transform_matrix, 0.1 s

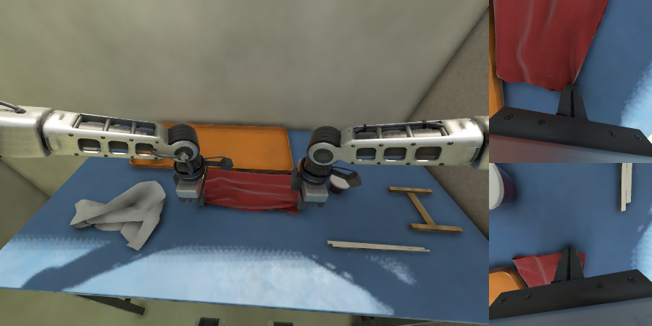R 408 -142 22, 0 0 -100, -100 1 0, 2. L 410 141 19, 2 0 -100, -100 1 -2, 2. Base. Camera 121 4 464, 70 3 -71, 4 -100 0
right matrix: -0.015 -1.000 0.001 0.408 -1.000 0.015 0.001 -0.142 -0.001 -0.001 -1.000 0.022; gripper: 0.002
left matrix: -0.013 -1.000 0.015 0.410 -1.000 0.013 -0.003 0.141 0.003 -0.015 -1.000 0.019; gripper: 0.002
base: 0.000 0.000 0.000

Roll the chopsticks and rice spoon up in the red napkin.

right matrix: -0.014 -1.000 0.001 0.411 -1.000 0.014 0.001 -0.142 -0.001 -0.001 -1.000 0.049; gripper: 0.000
left matrix: -0.012 -1.000 0.003 0.414 -1.000 0.012 0.001 0.139 -0.001 -0.003 -1.000 0.048; gripper: 0.005
